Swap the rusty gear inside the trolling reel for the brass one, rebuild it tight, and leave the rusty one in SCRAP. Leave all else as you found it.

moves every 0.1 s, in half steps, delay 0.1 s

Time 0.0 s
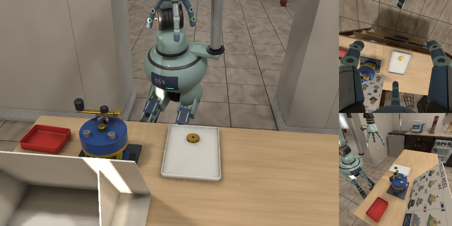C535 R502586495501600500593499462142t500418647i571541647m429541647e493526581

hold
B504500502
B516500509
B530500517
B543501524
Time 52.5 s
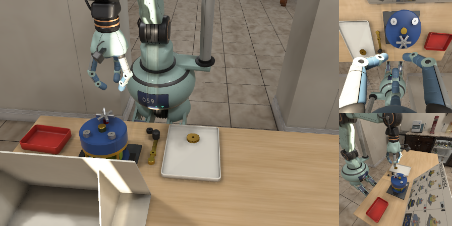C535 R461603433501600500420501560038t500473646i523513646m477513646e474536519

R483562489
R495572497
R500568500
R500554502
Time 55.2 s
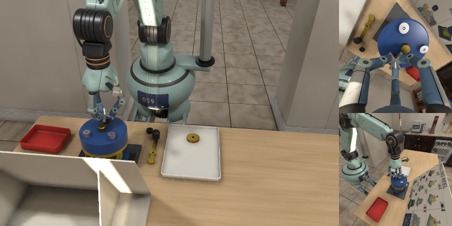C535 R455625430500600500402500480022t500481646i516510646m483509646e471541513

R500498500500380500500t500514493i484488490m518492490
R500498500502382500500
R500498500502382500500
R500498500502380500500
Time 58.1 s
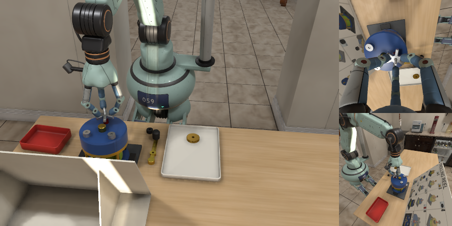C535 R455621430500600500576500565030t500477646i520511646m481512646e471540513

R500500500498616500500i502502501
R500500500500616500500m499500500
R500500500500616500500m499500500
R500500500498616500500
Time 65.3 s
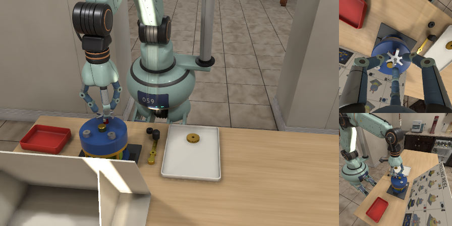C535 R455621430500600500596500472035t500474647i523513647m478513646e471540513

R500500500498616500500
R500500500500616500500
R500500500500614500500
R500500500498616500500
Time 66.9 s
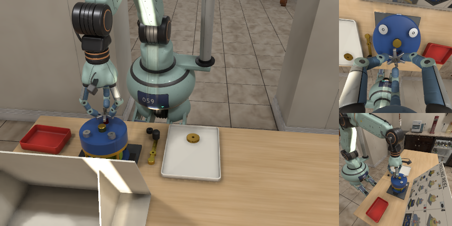C535 R455621430500600500419500559036t500474647i523513647m477513647e471540513

R500512500500532500500
R500518500500510500500
R500514500
hold
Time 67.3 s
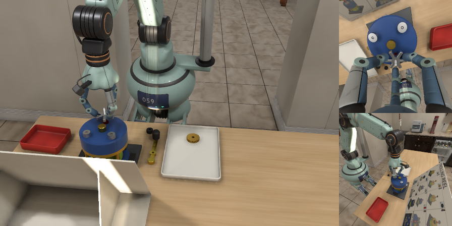C535 R455623430500600500440500580036t500474647i523513647m477513647e471540513

hold
hold
R500500500500484500500t500505500i495497500m505497500
R500500500500462500500
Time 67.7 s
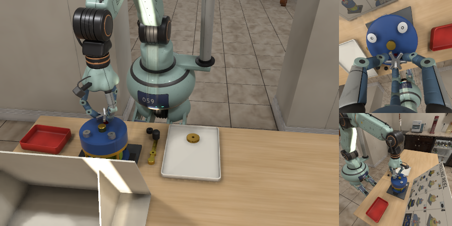C535 R455624430500600500440500580036t500474647i523513647m477513647e471540513

R500500500500440500500t500505500m505497500
R500500500500420500500t500506500i495496500m502500500
R500500500500402500500i495496499m501500499
R500500500502392500500i494496499
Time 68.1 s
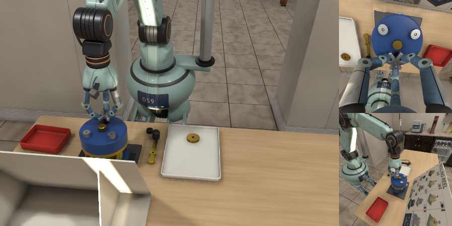C535 R455624430500600500408500540028t500479647i519512648m480511648e471540513

R500500500502386500500t500504498i494496497m508496497
R500500500500384500500t500508496i490493495m513493495
R500500502500386500500t500511494i487491492m516491492
R500500500502388500500m515492493
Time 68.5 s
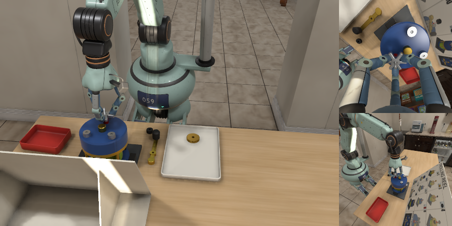C535 R455624430500600500410500457025t500480647i517511647m482510647e471540513

R500500500502386500500
R500498500500386500500t500510496m513493494
R500498500500386500500i488492494
R500498500502386500500
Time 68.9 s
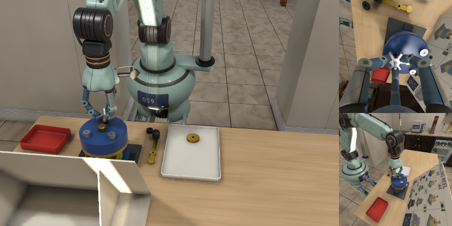C535 R455624430500600500474500403023t500480646i516510647m482510646e471540513

R500498500502386500500
R500498500500386500500
R500498500500386500500
R500498500502384500500
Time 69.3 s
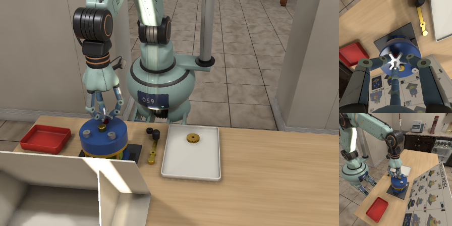C535 R455624430500600500557500418023t500480647i517510647m482509646e471540513

R500498500502386500500
R500500500500386500500
R500500500500388500500
R500498500500386500500
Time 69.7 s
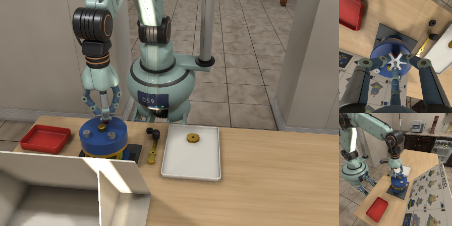C535 R455624430500600500599500490023t500480647i517510647m482509646e471540513

R500498500500386502500
R502500500500386502500
R502500500502386500500
R500498500502394500500
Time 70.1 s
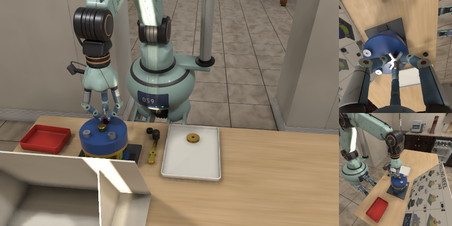C535 R455624430500600500573500569023t500480647i517510647m483509646e471540513

R500500500500434500500
R500500500500476500500
hold
hold
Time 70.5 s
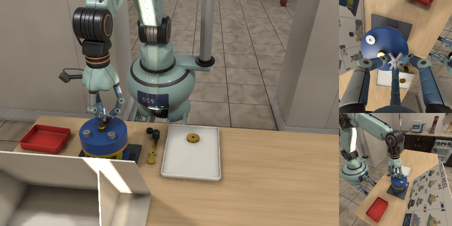C535 R455624430500600500540500592023t500480647i517510647m483510646e471540513

R502490500t500508496i490494495m509495496
R502482500500504500500t500503499i497498499m503498499
R500480500500522500500t500499500i501501500m499500500
R500482500498548500500t500496500i503502500m497501500
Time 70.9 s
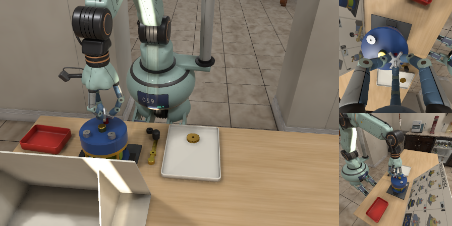C535 R455622430500600500543500590021t500482646i516509647m484510646e471540513

R500496500500580500500t500492500i506504500m494503500
R500500500500604500500t500494500m495503500
R500502500500614500500
R500500500498616500500
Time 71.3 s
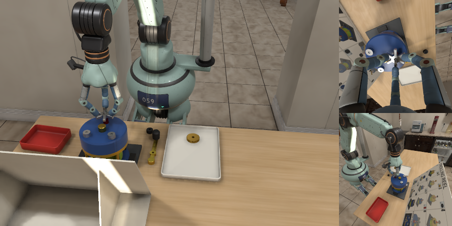C535 R455621430500600500588500547034t500474646i521513647m479512646e471540513

R500500500498616500500
R500500500500614500500
R500500500500614500500
R500500500500616500500
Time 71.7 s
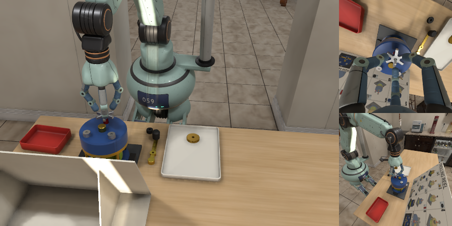C535 R455621430500600500592500462036t500474646i522513647m478513646e471540514

R500500500500616500500
R500500500498614500500
R500500500498616500500
R500500500500616500500
